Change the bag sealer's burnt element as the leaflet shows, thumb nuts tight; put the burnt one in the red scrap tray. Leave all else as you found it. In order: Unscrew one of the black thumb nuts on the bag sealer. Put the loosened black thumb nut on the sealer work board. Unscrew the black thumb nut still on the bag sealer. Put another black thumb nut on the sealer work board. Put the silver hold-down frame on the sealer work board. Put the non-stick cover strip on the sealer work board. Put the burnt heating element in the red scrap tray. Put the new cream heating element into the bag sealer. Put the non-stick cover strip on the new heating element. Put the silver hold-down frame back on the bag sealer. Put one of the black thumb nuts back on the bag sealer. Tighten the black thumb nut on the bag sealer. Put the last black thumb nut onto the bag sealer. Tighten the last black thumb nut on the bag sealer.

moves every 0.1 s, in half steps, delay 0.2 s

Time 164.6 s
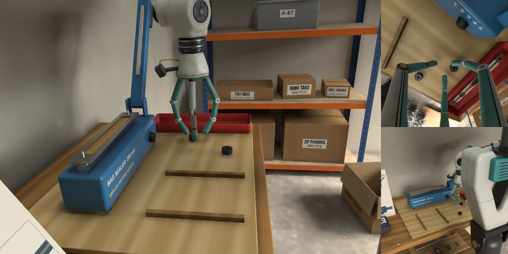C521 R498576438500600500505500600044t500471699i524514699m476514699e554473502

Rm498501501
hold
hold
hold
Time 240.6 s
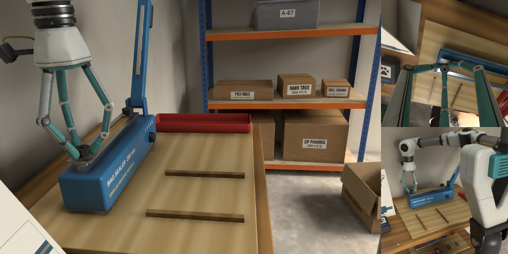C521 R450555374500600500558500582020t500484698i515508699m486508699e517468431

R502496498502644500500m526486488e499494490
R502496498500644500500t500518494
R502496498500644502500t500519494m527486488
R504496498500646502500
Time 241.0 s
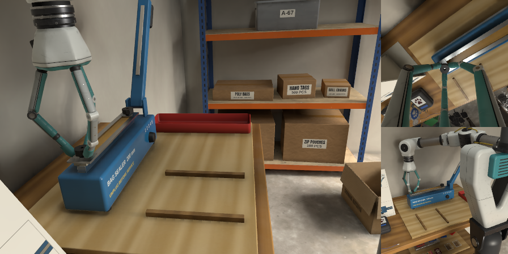C521 R450555374500600500598500522020t500484698i515509699m486508699e517468431

R504496498500646500500
R502496498500644500500t500518494i473488489m526486489
R502496498500644500500t500517494i474489489m524487489
R504496496500644500500t500516495i475489490m523487490
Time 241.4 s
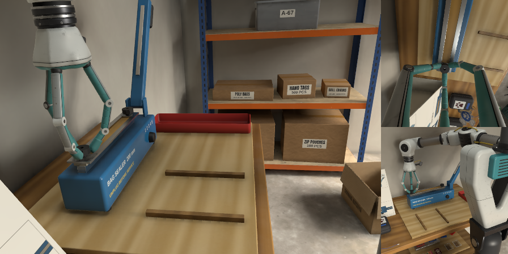C521 R450555374500600500581500442020t500484698i515509699m486508699e517466431

R504496496500644500500i476489490m523488490
R502496496500644500500
R502496496500644500500t500515495i476490491
R502496496500636500500e499492490
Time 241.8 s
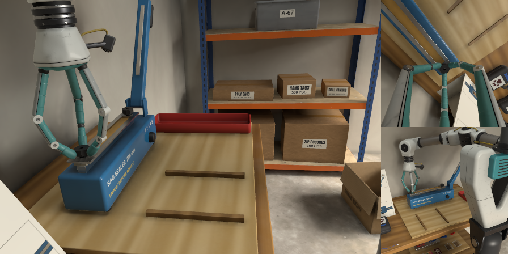C521 R450555374500600500511500401020t500484698i515509699m486508699e517466431

R502496496500598500500
hold
R502496496500518500500
Rm522489491
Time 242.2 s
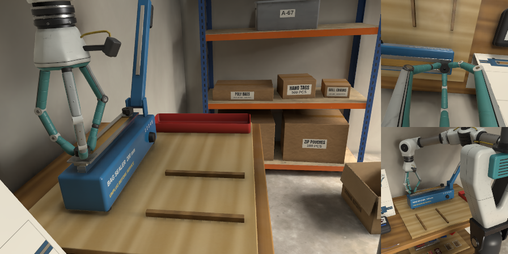C521 R450555374500600500439500421020t500484698i515509699m486508699e517464430

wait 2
Rt500508498i488495496m512494496
Rt500501500i500500501m501500500
Rt500499500i501500500m499500500
Rt500499500i501501500m499501500
Rt500499499i501501499m499501499
Rt500498499i502502499m498501499
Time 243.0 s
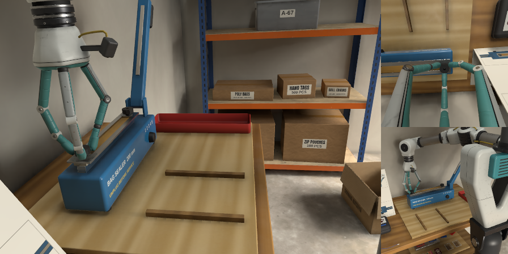C521 R450555374500600500433500426025t500481699i516509699m483509699e517464430

Rt500494500i505503500m496503500
Rm496503501
Rm497502501
hold
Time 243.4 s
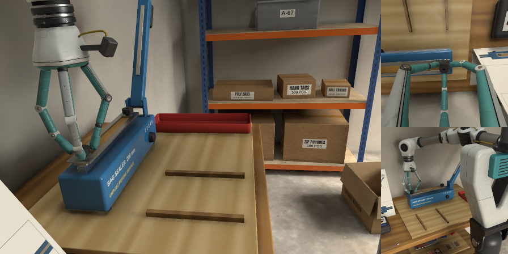C521 R450555373500600500433500426035t500476699i520512699m480512699e517464430

R502498500500476500500
R502498498500432500500
R502498498500390500500
R502498498500366500500
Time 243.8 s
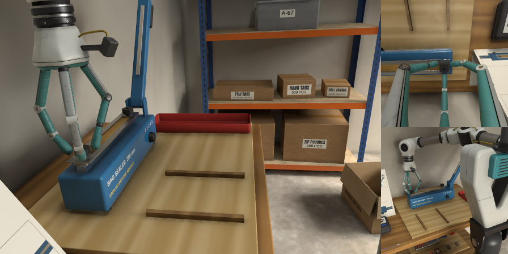C521 R450555374500600500438500422037t500475699i521513699m479512700e517464430

R502498498500358500500
R502498498500356500500
R502498498500356500500
R502498498500356500500
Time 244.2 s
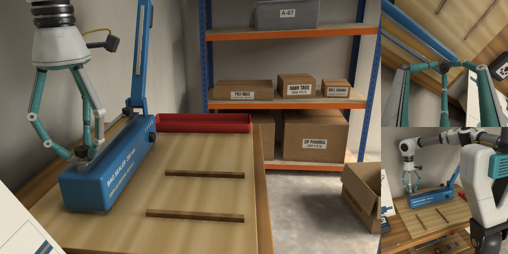C521 R450555374500600500519500402037t500475699i521513699m479512700e517465431

R502498498500356502500
R504498498500356502500
R504498498500356500500
R502498498502356500500
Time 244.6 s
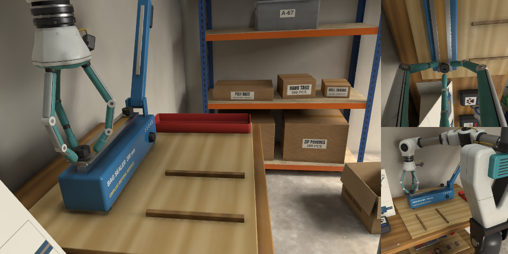C521 R450555374500600500586500448037t500475699i521513699m479512700e517466431

R502498496500356500500
R502498496500356500500
R502498498500356500500
R502498498500356500500
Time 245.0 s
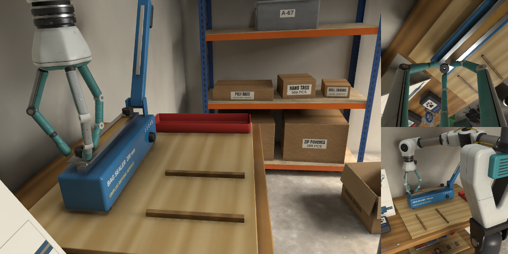C521 R450555374500600500598500519037t500475699i521513699m479512700e517467431

R502498498500356500500
R502498498500356500500
R502498498500356500500
R502498498500356500500
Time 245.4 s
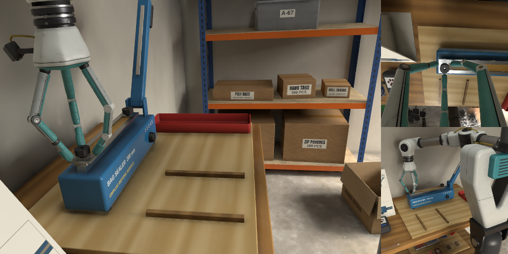C521 R450555374500600500551500586037t500475699i521513699m479512700e517468431

R502498498500356500500
R502498498500356500500
R502498498500356500500
R502498498500356500500
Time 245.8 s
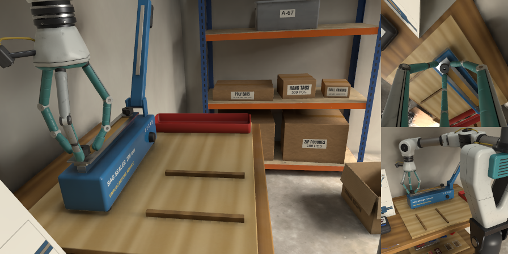C521 R450555374500600500470500596037t500475699i521513699m479512700e517469431

R502496498500356500500
R502496498500356500500
R502498498500356500500
R502498498500356500500
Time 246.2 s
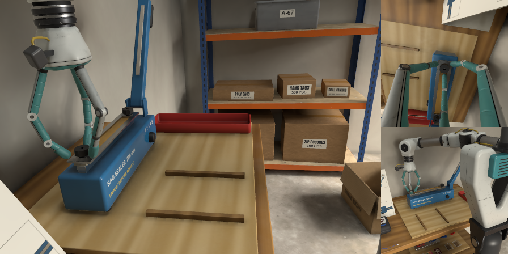C521 R450555374500600500405500532037t500475699i521513699m479512700e517470432

R502498496500382500500
R502498496500426500500
hold
hold
